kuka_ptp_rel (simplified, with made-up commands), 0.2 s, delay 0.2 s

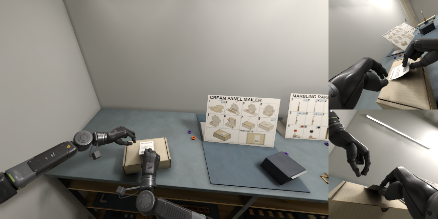R joints 24 2 -72 84 105 70 -72, 480 91 107, 87 16 -47, 49 -20 85, 0, tips 15 39 124, 18 50 124, 6 45 63, -10 43 56, -22 42 51. L joints 48 55 -62 91 -59 28 124, 524 173 130, 24 -45 -86, -54 67 -51, 5, tips 15 -37 125, 24 -57 126, 6 -57 125, -10 -40 66, -22 -39 59. Torso joints 380. Base. Head 0 35. Camera 80 3 650, 82 0 -57, 0 -100 0

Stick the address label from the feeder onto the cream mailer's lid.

L: PTP_REL {A1 2.01, A2 -2.70, A3 -2.78, A4 -0.85, A5 -2.67, A6 -2.10, A7 3.06}
L: GRIP(4.8)
